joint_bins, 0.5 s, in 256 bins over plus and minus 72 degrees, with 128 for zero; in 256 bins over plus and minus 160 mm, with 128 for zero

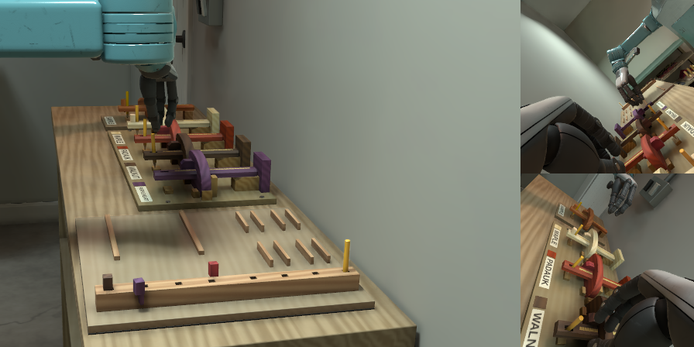R joints 102 24 -95 112 65 -51 41, 457 47 115, 6 6 -100, 54 84 8, 19, tips 15 30 124, 24 64 125, 6 64 125. L joints 70 52 -30 47 124 -107 -84, 516 385 163, 4 -53 -85, -7 84 -53, 5, tips 16 -37 125, 21 -56 125, 4 -57 125. Torso joints 272. Base. Camera 232 -1303 424, 29 92 -28, 96 -29 4

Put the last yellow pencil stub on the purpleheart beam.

131 160 125 138 129 128 128 52 128 128 128 128 128 128 128 128 128 128 128 128 128 128 128 128 15 128 128 128 128 128 128 128 128 128 127 128 128 128
